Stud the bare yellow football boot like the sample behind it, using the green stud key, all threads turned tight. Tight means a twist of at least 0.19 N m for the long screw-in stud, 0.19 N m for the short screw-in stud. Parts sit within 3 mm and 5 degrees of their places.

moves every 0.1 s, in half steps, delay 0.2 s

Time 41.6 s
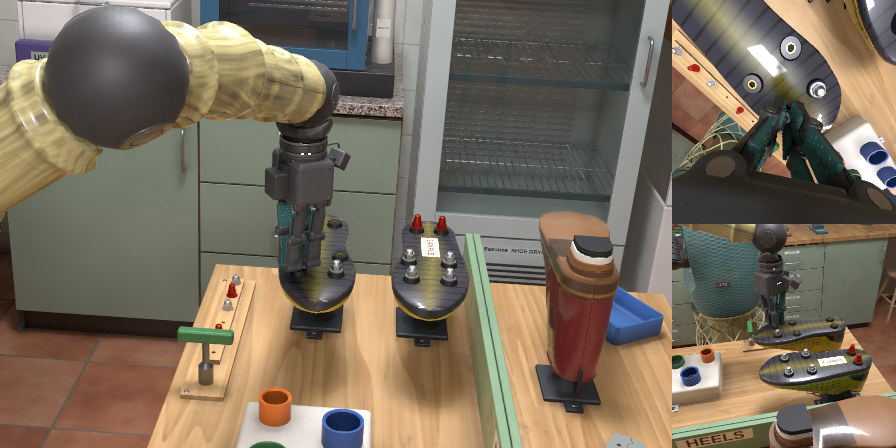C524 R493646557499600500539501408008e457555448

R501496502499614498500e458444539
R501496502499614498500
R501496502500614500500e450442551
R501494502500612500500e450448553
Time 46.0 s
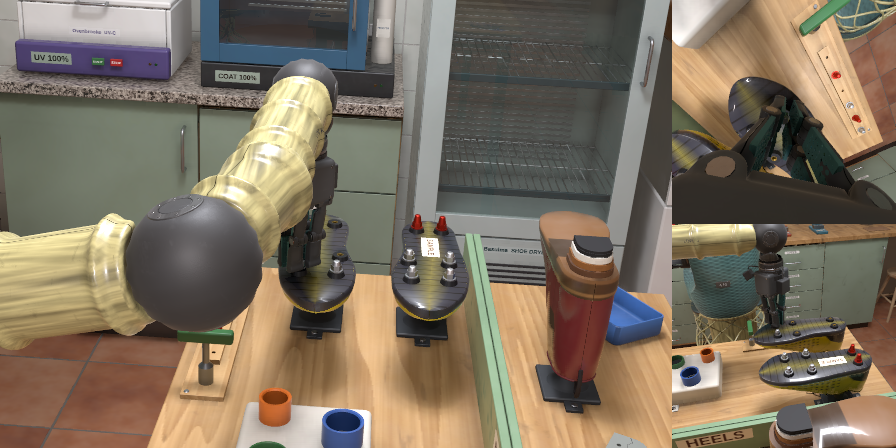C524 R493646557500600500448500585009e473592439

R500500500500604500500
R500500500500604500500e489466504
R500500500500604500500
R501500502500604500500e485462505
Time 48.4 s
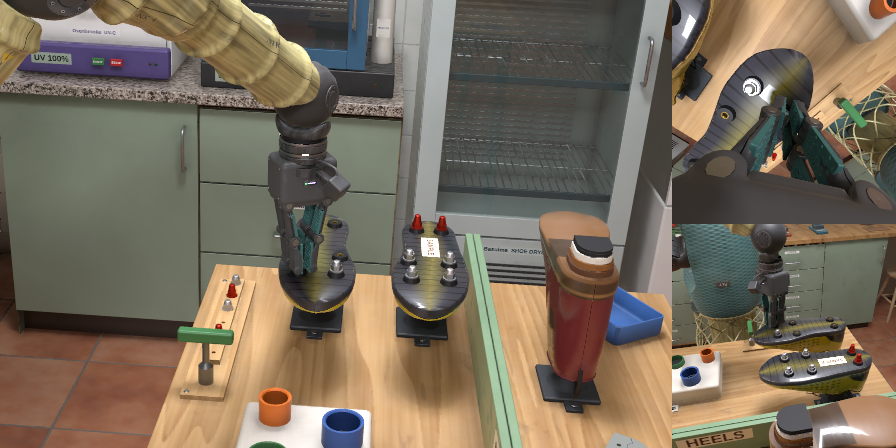C524 R494646557500600501405500468008e439532465

hold
hold
hold
R498498501500498500508
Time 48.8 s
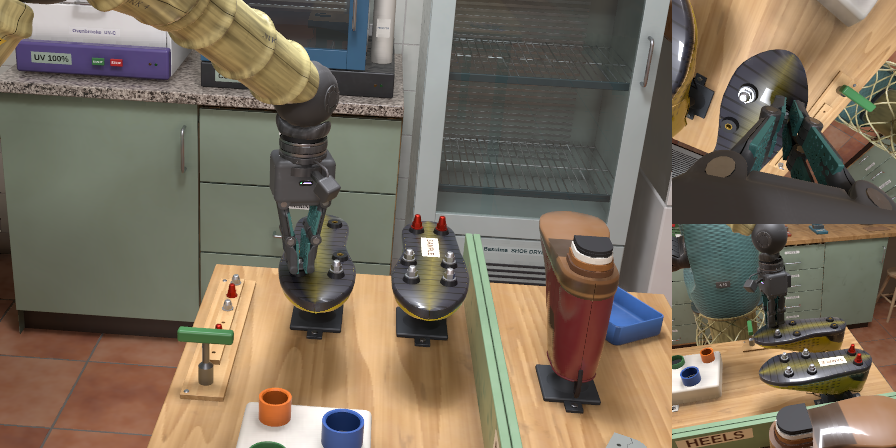C524 R494646557500600500402500481008e436530469

R498496501500492500500
R499498503500452500500e523520473
R501502502499408498500e544542449
R503504497500388500500
R501500497500386500500e551556445
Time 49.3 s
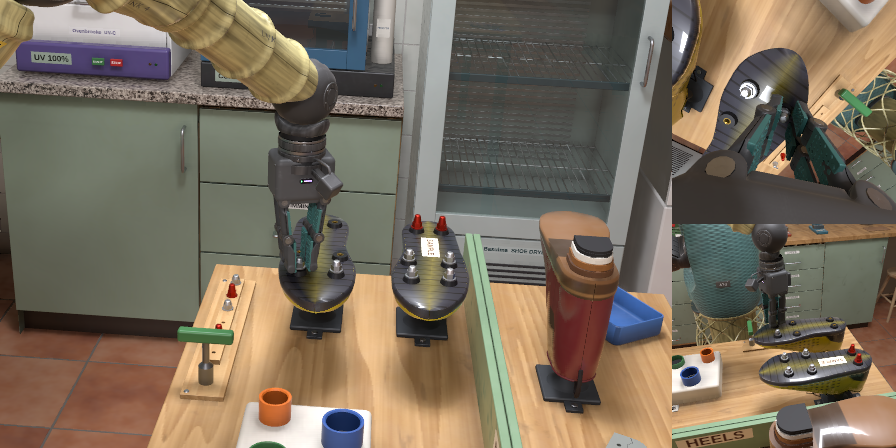C524 R493645558500600500406500465017e438532467

R499498503499386498500e549558450
R501500502499386498500
R502502499498388501500e540556463
R498500501498386501500e541560465
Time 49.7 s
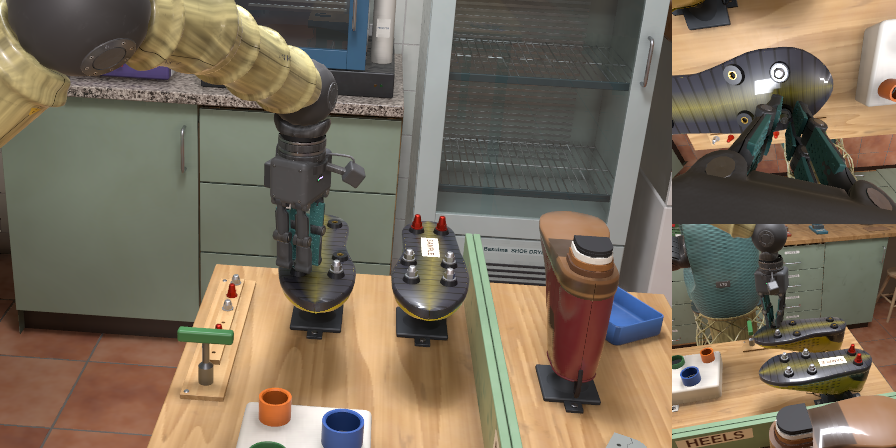C524 R493645557500600500466500406017e449544455

R500500500500388500500e536558469
R500500500500390500500e532554475
R500500500499392498500e529552480
R500502500499392498500e528550482
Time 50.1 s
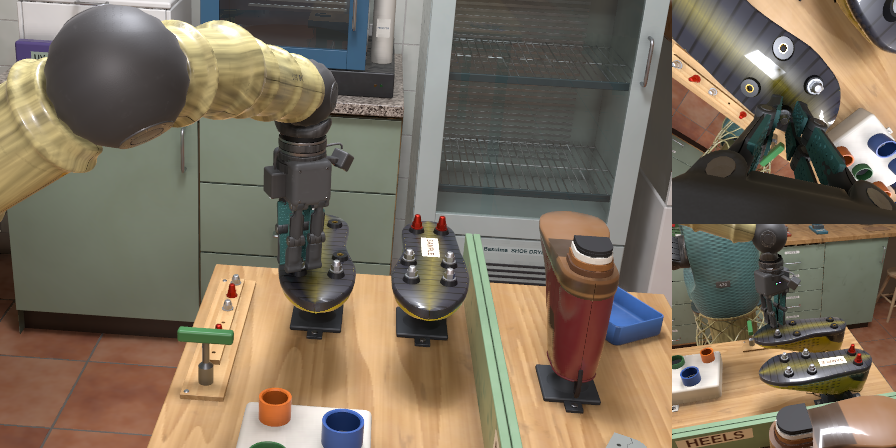C524 R493646557500600500549500413017e457556447

R498502501498392501500e527548485
R498500501498392501500e523548488
R501500502500394500500
R500500500499396498500e520544489
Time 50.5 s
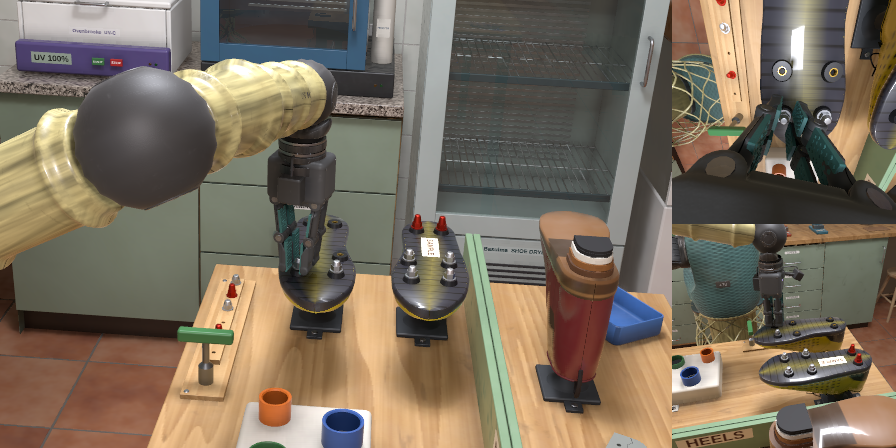C524 R493646557500600500597500477017e463567443

R498500501499396498500
R500502500500396500500e517542494
R500500500498396501500e517544494
R501500502499396498500
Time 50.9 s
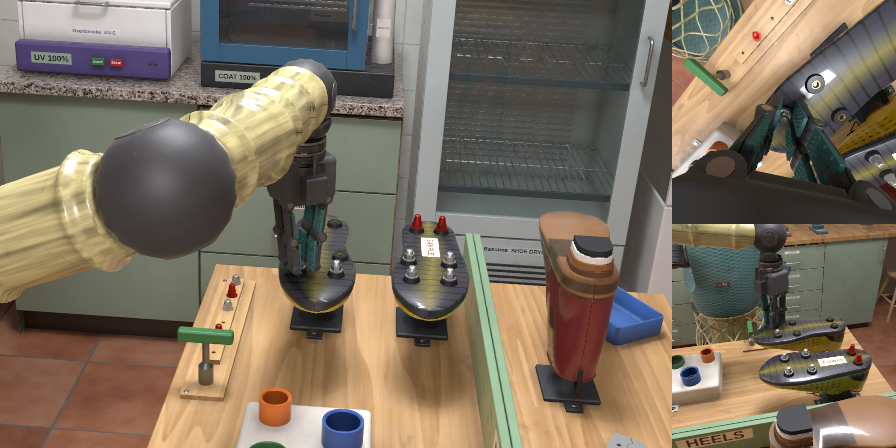C524 R493646557500600500584500554017e468576440

R501500502499396498500e512532498
R498500501497396499500e514540497
R500500500500396500500
R500502500500398500500e511536496
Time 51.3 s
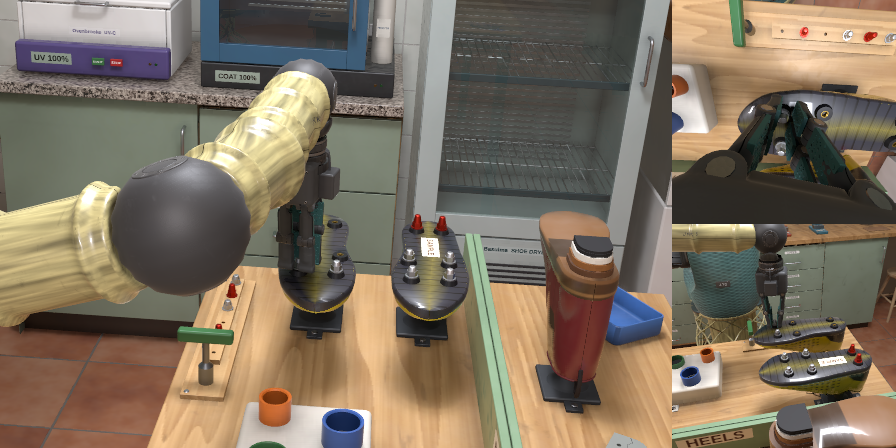C524 R493646558500600500520500598017e471585439

R498500501500398500490
R500502500498428501500e507522502
R500500500499472498500
R500500500500494500500
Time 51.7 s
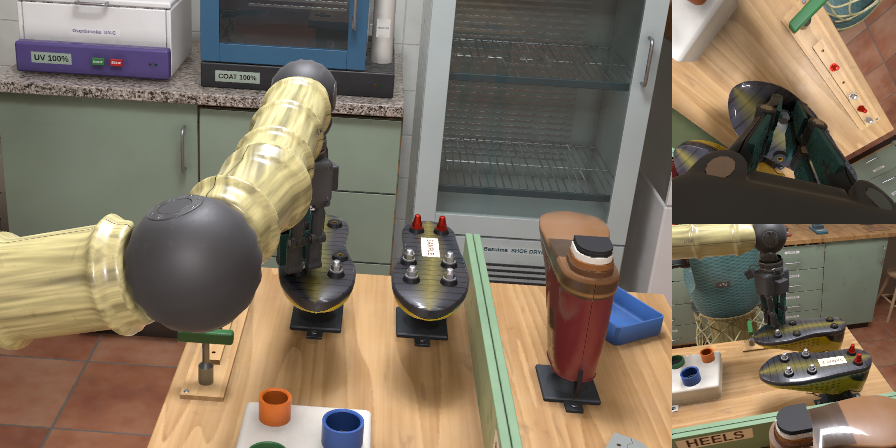C524 R493646558500600501444499583013e473592439

R500500500500500500500
R500500500500532500497e498492501
R501500502500574500500
R501500502500598500500e491468505
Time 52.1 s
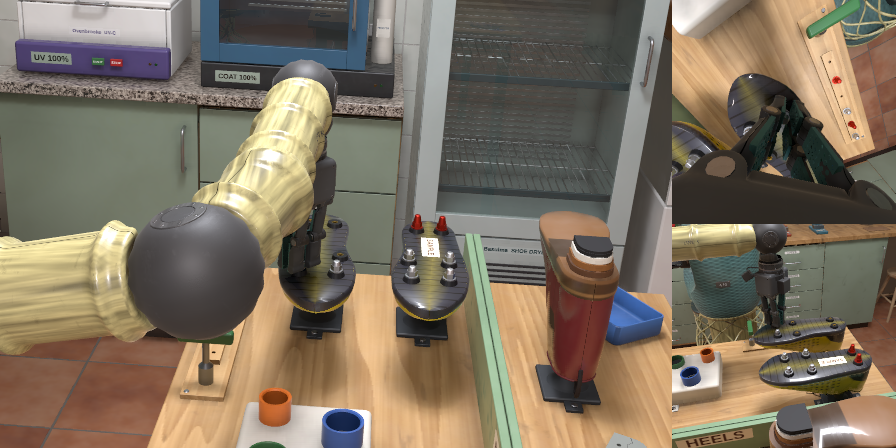C524 R493646557500600500434500575009e474594439

R501500502500604500500e491470503
R500498500501604502500e490470501
R500498500502604499500
R500498500500604500500e486462503
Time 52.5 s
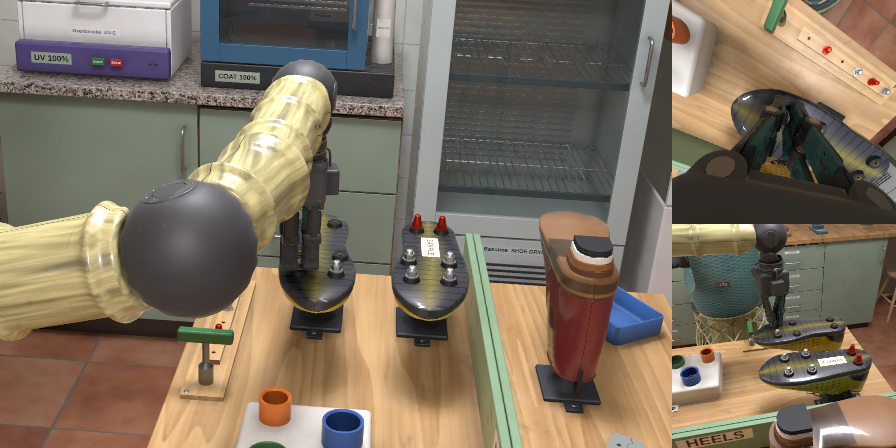C524 R493646557500600500494500600008e472588439

R501498502500604500500e487466506
R501498502500604500500
R501498502500604500500e484458508
R501498502500604500500
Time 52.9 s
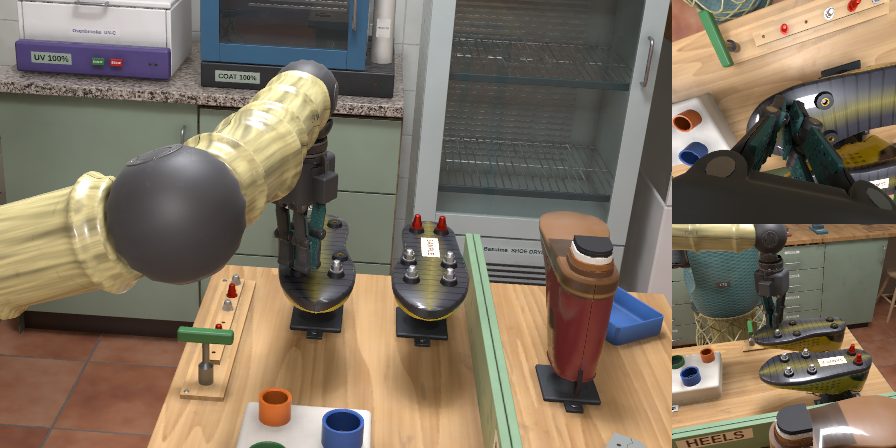C524 R493646557500600500567500574008e469580440

R501498502500602500500e482458510
R501498502500602500500
R501498502500604500500e479456511
R501498502500606500500
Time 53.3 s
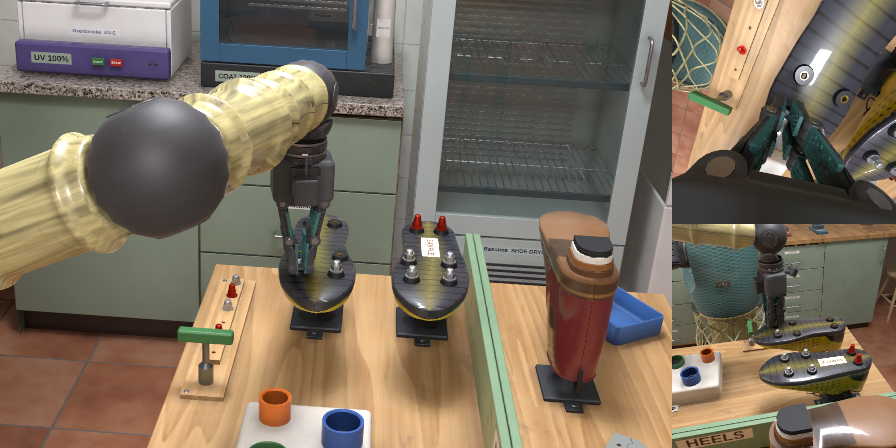C524 R493646557500600500600500504008e465571442

R501498502500608500500e474450517
R501498502500610500500e471450520
R501498502500610500500e468448524
R501498502499608498500e467446526
